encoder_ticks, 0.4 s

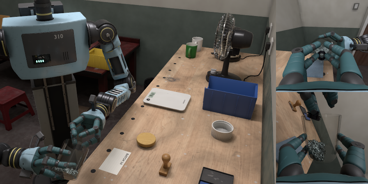R joints 65 45 -94 87 -143 -23 -124, 592 -35 963, 51 86 -4, 36 -16 92, 71, tips 19 -43 130, 19 43 131, -19 44 131, -19 -43 131. L joints 3 20 -28 118 -152 21 -98, 529 16 998, 78 -62 -1, -62 -78 0, 6, tips 18 12 130, 19 -10 129, -19 -16 130, -19 15 130. Torso joints 695. Camera 1196 -66 1527, -81 33 -49, 38 93 1
2793,2556,983,3041,417,1790,638,71,19,-43,130,19,43,131,-19,44,131,-19,-43,131,2078,2270,1735,3392,323,2287,934,6,18,12,130,19,-10,129,-19,-16,130,-19,15,130,695

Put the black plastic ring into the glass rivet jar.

2793,2557,983,3043,417,1791,638,56,19,-1,118,19,-16,106,-19,-15,106,-19,15,106,2090,2233,1736,3350,357,2282,872,6,18,12,130,19,-10,129,-19,-11,129,-19,10,129,696
